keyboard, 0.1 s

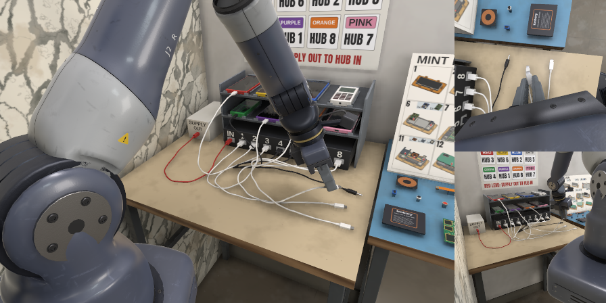R 199 396 542, 42 91 -5, -10 -1 -99, 11. Base. Camera 471, -3 49 87, 100 7 0

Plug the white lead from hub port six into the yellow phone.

> a9 r8 w14 q4 x10
